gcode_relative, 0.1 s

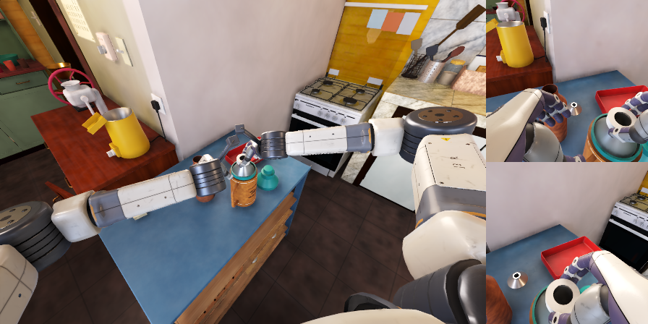R 620 -225 992, 28 39 -88, 83 -56 1, 44, tips 17 16 125, 24 75 125, 7 75 125, -10 43 56, -22 42 51. L 573 -129 1010, 26 -52 -81, -90 -43 -2, 58, tips 15 -11 124, 21 -83 126, 4 -83 125, -12 -84 122, -28 -85 109. Base. Head -21 43. Camera 124 -29 1469, 69 -26 -68, -36 -93 0

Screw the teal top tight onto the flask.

T1 G91 G1 X-0.1 Y0.6 Z0.3 A0.0 B0.0 C0.0 S45.8
T1 M100 (thumb) 0.3 -1.2 0.0
T1 M100 (index) 0.2 3.2 0.0
T1 M100 (middle) -0.1 3.1 0.1
T2 G91 G1 X0.0 Y0.0 Z0.0 A0.0 B0.0 C0.0 S48.7
T2 M100 (middle) 0.0 1.0 0.0
T2 M100 (ring) 0.0 1.0 0.0
